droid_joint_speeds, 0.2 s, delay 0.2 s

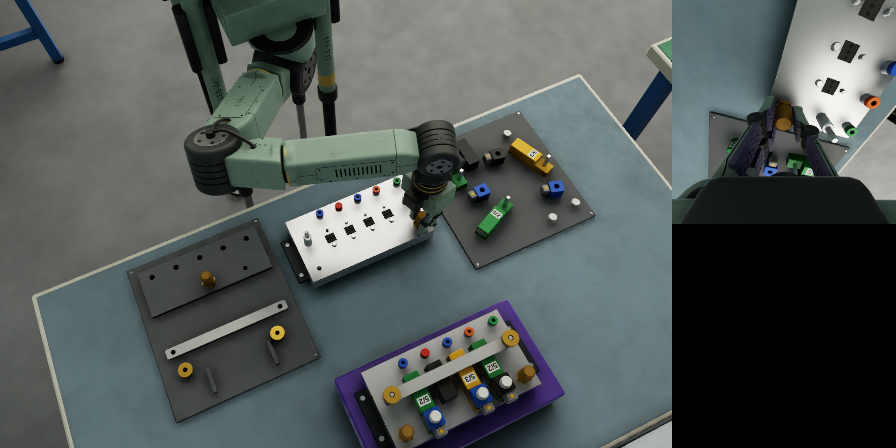R joints 46 111 -77 112 -65 94 -38, 640 111 66, 0 0 -100, -95 -30 0, 20. Torso joints 573. Base. Camera 1079 -246 1149, -41 17 -90, 41 91 -2

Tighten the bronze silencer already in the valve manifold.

[0.00, -0.05, 0.04, 0.02, -0.04, 0.02, 2.26, 1.00, -0.001, 0.000, 0.000, 0.00]
